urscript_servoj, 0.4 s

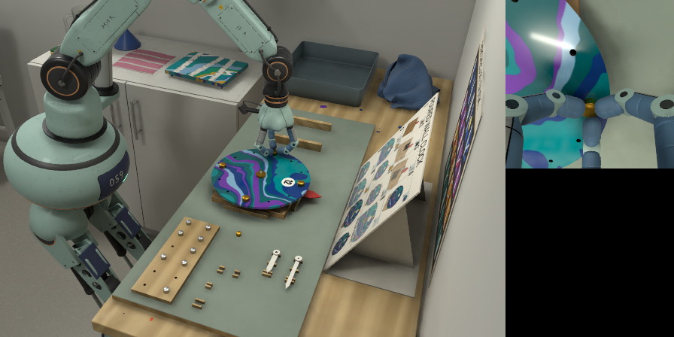R joints -16 29 101 -3 42 -42, 471 137 63, 1 0 -100, 50 87 1, 12, tips 0 -14 132, 12 7 132, -11 9 132. Torso joints 265. Base. Camera 819 -978 836, -28 77 -58, 93 36 2
servoj([-0.2742, 0.5054, 1.7597, -0.0603, 0.7265, -0.7311])
rq_move(234)
set_thumb([0.000, -0.014, 0.132])
set_index([0.012, 0.007, 0.132])
set_middle([-0.011, 0.009, 0.132])
set_torso([0.265])
set_base([0.000, 0.000, 0.0000])

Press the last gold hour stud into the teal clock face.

servoj([-0.2660, 0.5153, 1.7591, -0.0577, 0.7182, -0.7408])
rq_move(229)
set_thumb([0.000, 0.009, 0.113])
set_index([-0.015, -0.010, 0.100])
set_middle([0.016, -0.010, 0.100])
set_base([0.000, 0.000, -0.0001])
